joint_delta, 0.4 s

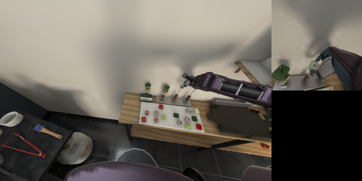R joints 98 59 -117 110 42 -53 109, 553 -238 203, 20 28 -94, 86 -50 3, 15, tips 13 19 104, 13 57 105, 6 38 53, -9 36 47, -18 35 43. Torso joints 771. Base. Head 8 52. Camera 125 7 646, 61 9 -79, 14 -99 0

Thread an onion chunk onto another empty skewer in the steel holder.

R415470484453397545580485t501508498i501493498m500500500r500500500l500500500 B500500500
